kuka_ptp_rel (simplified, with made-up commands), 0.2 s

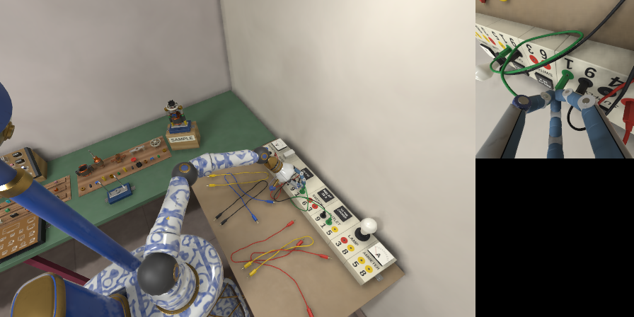R joints -63 87 -75 74 -134 -40 126, 697 140 112, 54 -49 -68, 49 84 -23, 0, tips 0 -6 146, 7 4 146, -6 5 147. Torso joints 587. Base. Camera 233 -305 1052, 24 60 -76, 88 -47 -10

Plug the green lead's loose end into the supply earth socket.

PTP_REL {A1 2.80, A2 -2.66, A3 2.33, A4 -2.00, A5 0.42, A6 -2.43, A7 -3.74}
SET_thumb({thumb_x 0.0, thumb_y -4.2, thumb_z 2.8})
SET_index({index_x 5.2, index_y 2.9, index_z 3.9})
SET_middle({middle_x -5.3, middle_y 2.8, middle_z 4.3})
